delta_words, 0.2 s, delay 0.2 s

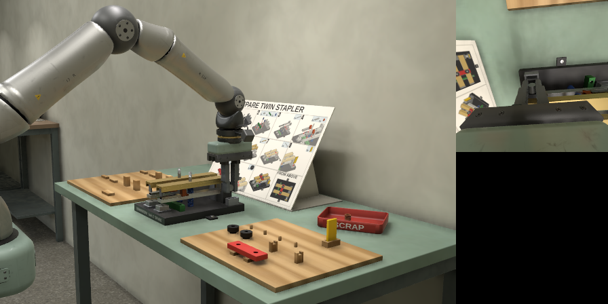R 5 309 1364, 0 100 -1, -82 0 -58, 14. Base. Camera 373, 0 16 99, 100 0 0

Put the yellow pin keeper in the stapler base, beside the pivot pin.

R up 1 tipaway 0 open 16 B500500500
